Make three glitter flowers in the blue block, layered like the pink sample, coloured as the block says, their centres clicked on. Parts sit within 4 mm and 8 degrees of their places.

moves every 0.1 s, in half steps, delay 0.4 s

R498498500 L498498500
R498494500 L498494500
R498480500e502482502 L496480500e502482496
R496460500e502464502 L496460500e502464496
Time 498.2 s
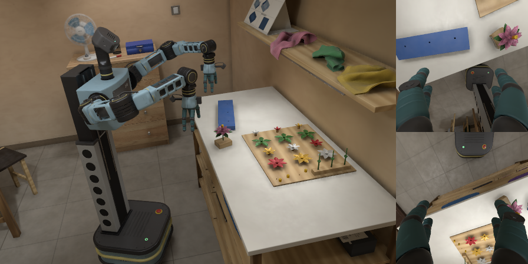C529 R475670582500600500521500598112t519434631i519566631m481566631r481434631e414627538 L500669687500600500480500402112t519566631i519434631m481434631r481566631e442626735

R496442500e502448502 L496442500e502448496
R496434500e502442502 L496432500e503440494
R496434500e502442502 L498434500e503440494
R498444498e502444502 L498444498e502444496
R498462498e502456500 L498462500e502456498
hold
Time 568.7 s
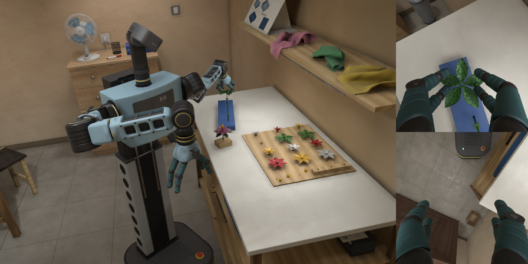C529 R478655458500600500576500565112t519434631i519566631m481566631r481434631e402612461 L526703753517588544593500464041t519529631i519472631m481470631r481530631e480666661

L497508501
L497512501
L498516499
L498526499
L498534499
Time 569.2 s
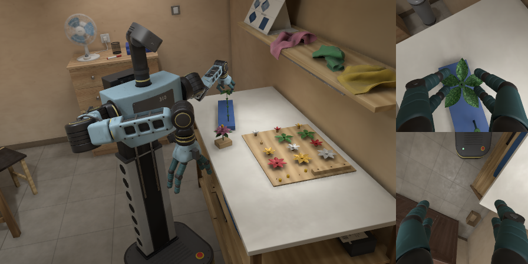C529 R478655458500600500576500565112t519434631i519566631m481566631r481434631e402612460 L527704754517588544593500464041t519529631i519472631m481470631r481530631e482665662

L497540501
L497542501
L497536498
L497526498
L497514498
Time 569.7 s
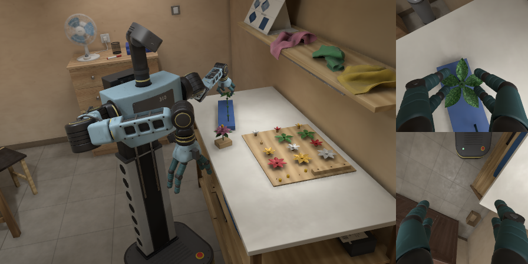C529 R478655458500600500576500565112t519434631i519566631m481566631r481434631e402612460 L527708754517588544593500464041t519529631i519472631m481470631r481530631e483666662

hold
hold
hold
hold
hold
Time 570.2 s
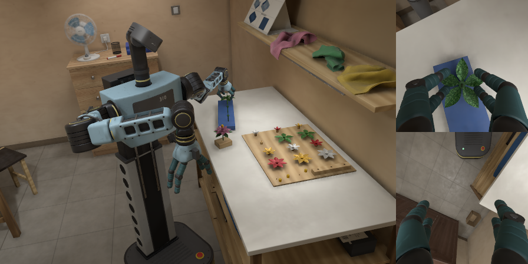C529 R478655458500600500576500565112t519434631i519566631m481566631r481434631e402612460 L526714754517588544593500464041t519529631i519472631m481470631r481530631e484667661

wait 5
L500498500
L500496500t500502500i500498500m500501500r500499500
L500492500t500505500i500494500m500497500r500503500
L498486499t500508500i500492500m500494500r500506500
L502472492502504501500i500493500m500494500r500506500
L508456482502510501500m500495500r500505500
L524448458503524499500
L538450437501536498500t500502500i500497500m500497500r500503500
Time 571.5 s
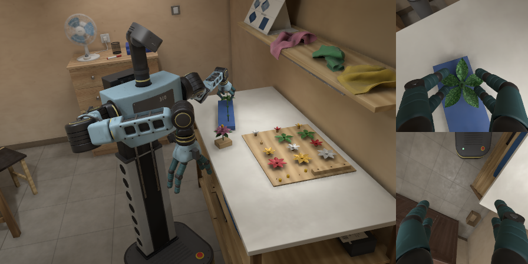C529 R478655458500600500576500565112t519434631i519566631m481566631r481434631e402612460 L527714754517588544593500464050t519533631i519467631m481467631r481533631e484667661

L547462421501544498500
L552476412498548499500
L553490410498550499500
L554502409498552499500
L554508409499552497500e481528478
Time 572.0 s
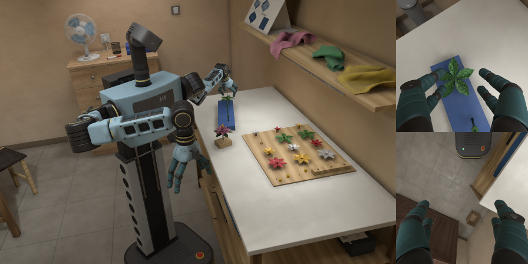C529 R478655458500600500576500565112t519434631i519566631m481566631r481434631e402612461 L532705746524587543587501450060t519538631i519462631m481462631r481538631e479671659

L552512408499552497500
L552512408499552497500
L552512408499552497500
L552512408499552497500
L552512408498552499500
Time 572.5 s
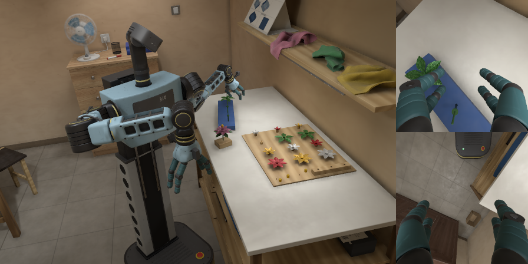C529 R478655458500600500576500565112t519434631i519566631m481566631r481434631e402612461 L542705730535587534568501427061t519538631i519462631m481461631r481539631e476676655

L552512408498552499500
L551512409498552499500
L551512409499552497500
L551512409499552497500
L549512408497552496500
